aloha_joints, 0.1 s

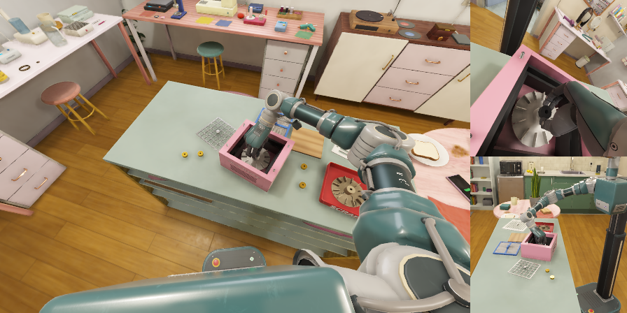R joints 64 38 -80 73 108 -84 -102, 505 -131 68, 1 0 -100, -66 75 -1, 22, tips 15 27 124, 24 64 125, 6 64 125, -10 43 58, -21 41 53. Torso joints 760. Base. Head -5 58. Camera 123 -10 666, 53 -4 -85, -9 -100 0
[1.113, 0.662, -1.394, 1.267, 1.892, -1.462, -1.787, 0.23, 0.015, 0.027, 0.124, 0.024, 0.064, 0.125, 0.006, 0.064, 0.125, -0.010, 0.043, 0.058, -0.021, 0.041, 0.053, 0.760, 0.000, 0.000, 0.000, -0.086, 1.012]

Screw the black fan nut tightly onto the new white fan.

[1.037, 0.806, -1.344, 1.447, 1.870, -1.159, -1.379, 0.08, 0.017, 0.033, 0.123, 0.023, 0.059, 0.124, 0.006, 0.063, 0.124, -0.010, 0.042, 0.058, -0.021, 0.041, 0.053, 0.760, 0.000, 0.000, 0.000, -0.084, 1.009]
